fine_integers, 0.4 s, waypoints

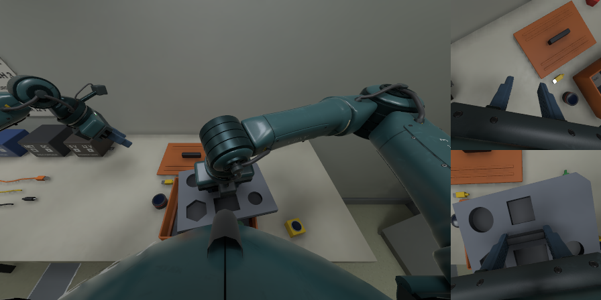R 316 6 152, 26 3 -96, 20 -98 2, 59. L 476 331 167, 30 -30 -91, -70 -71 1, 43. Base. Head 0 46. Camera 110 0 496, 70 0 -72, 0 -100 0
31565,585,15195,-30919,-3091,-4209,5939,47635,33130,16718,26909,-11014,5952,4301,0,0,0,-13,8007

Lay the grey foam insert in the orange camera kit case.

29871,3966,12825,-31041,-137,-4719,4816,47626,33132,16727,26901,-11012,5962,4301,-5,-2,0,5,7981
